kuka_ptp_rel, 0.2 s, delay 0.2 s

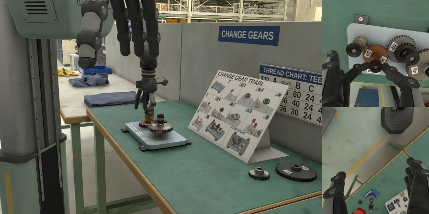R joints -6 122 11 129 -71 27 48, 375 -396 423, 0 0 -100, 0 100 0, 126, tips 0 -75 145, 23 74 147, 0 74 147, -23 74 147. L joints 52 110 -120 131 -26 -26 -135, 106 454 103, 0 0 -100, 70 -72 0, 23, tips 0 22 145, 23 -85 143, 0 -19 146, -23 -78 145. Torso joints 939. Base. Camera 550 -764 450, -29 92 -25, 95 31 2

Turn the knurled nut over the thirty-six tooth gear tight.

R: PTP_REL {A1 -0.24, A2 -0.13, A3 -0.07, A4 0.08, A5 0.16, A6 -0.33, A7 0.08}
L: PTP_REL {A1 1.90, A2 0.00, A3 -1.73, A4 -0.47, A5 -0.25, A6 0.08, A7 22.94}
L: GRIP(25.8)
L: SET_thumb({thumb_x 0.0, thumb_y 1.5, thumb_z 1.1})
L: SET_index({index_x 0.0, index_y 1.9, index_z -0.1})
L: SET_middle({middle_x 0.0, middle_y -0.9, middle_z 0.2})
SET_torso({t1 2.2})
